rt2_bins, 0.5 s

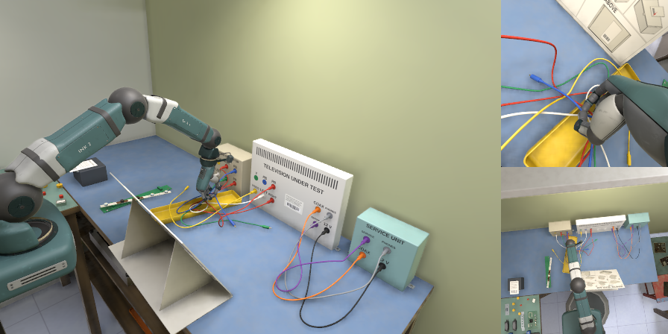R 673 68 72, 49 -3 -87, -87 1 -50, 0, tips 19 38 106, 19 51 108, 7 45 63. Base. Camera 16 -795 720, 63 65 -43, 73 -68 5

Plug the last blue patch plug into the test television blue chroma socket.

0 118 135 116 127 135 132 255 128 128 128 128 128 128 128 128 128 128 128 128
